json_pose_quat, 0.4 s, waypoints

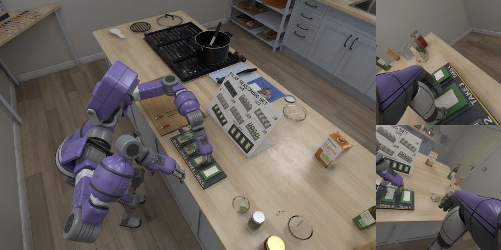R 412 -270 1171, 0 0 -100, 100 0 0, 96, tips 15 -12 123, 21 106 124, 4 106 125, -13 107 122. L 555 -52 958, 0 0 -100, -54 84 0, 30, tips 15 -24 124, 23 -69 125, 6 -69 125, -10 -40 66. Base. Camera 519 -694 1953, -4 65 -75, 100 5 0
{"right": {"position": [0.412, -0.270, 1.171], "rotation": [0.001, 0.707, 0.707, 0.000], "gripper": 0.096, "thumb": [0.015, -0.012, 0.123], "index": [0.021, 0.106, 0.124], "middle": [0.004, 0.106, 0.125], "ring": [-0.013, 0.107, 0.122]}, "left": {"position": [0.555, -0.052, 0.958], "rotation": [0.001, -0.281, 0.960, -0.001], "gripper": 0.030, "thumb": [0.015, -0.024, 0.124], "index": [0.023, -0.069, 0.125], "middle": [0.006, -0.069, 0.125], "ring": [-0.010, -0.040, 0.066]}, "base": [0.000, 0.000, 0.000]}

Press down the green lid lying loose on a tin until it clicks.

{"right": {"position": [0.414, -0.270, 1.170], "rotation": [0.001, 0.708, 0.707, 0.000]}, "left": {"position": [0.555, -0.049, 0.960], "rotation": [-0.001, -0.281, 0.960, 0.003], "gripper": 0.038, "thumb": [0.015, -0.020, 0.125], "index": [0.024, -0.075, 0.126], "middle": [0.006, -0.074, 0.126], "ring": [-0.010, -0.040, 0.065]}}
